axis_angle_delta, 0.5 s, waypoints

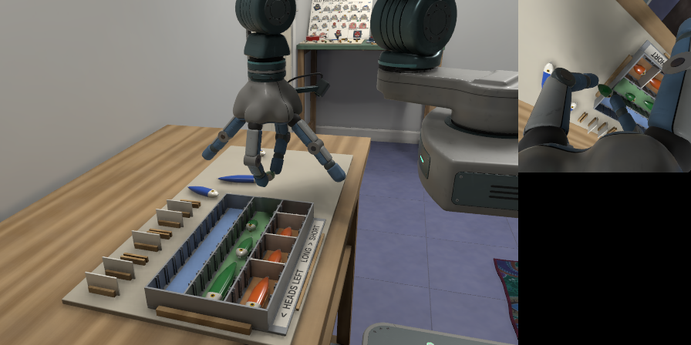R 423 143 81, 1 -1 -100, 17 99 -1, 33, tips 0 -26 157, 122 0 140, 0 26 157, -122 0 140. Base. Camera 235 796 370, 28 -88 -39, -96 -29 -4

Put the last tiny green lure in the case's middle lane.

position: -1.1 8.0 -1.5; rotation: 0.02 0.02 1.00 8.6; gripper: 3.0; thumb: 0.0 0.1 0.0; index: -0.1 0.0 0.1; middle: 0.0 -0.1 0.0; ring: 0.0 0.0 0.0
base: 0.0 0.0 0.0
